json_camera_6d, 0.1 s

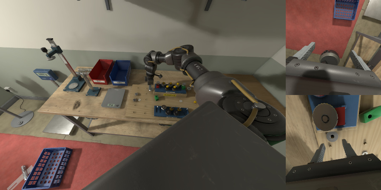R 62 -81 884, 1 63 78, 3 78 -62, 54. L -862 406 300, 0 62 78, 9 -78 62, 110. Base. Head -32 52. Camera 697, -1 -63 -78
{"right": {"position": [0.062, -0.081, 0.884], "rotation": [0.999, -0.029, 0.013, 0.031, 0.780, -0.625], "gripper": 0.054}, "left": {"position": [-0.862, 0.406, 0.300], "rotation": [-0.996, -0.070, 0.054, 0.088, -0.778, 0.623], "gripper": 0.110}, "base": [0.000, 0.000, 0.000], "head": [-0.565, 0.901]}

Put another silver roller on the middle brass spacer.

{"right": {"position": [0.072, -0.077, 0.889], "rotation": [0.999, -0.032, 0.014, 0.033, 0.780, -0.625], "gripper": 0.054}, "left": {"position": [-0.862, 0.406, 0.299], "rotation": [-0.996, -0.071, 0.054, 0.089, -0.778, 0.622], "gripper": 0.110}, "base": [0.000, 0.000, 0.000], "head": [-0.564, 0.901]}
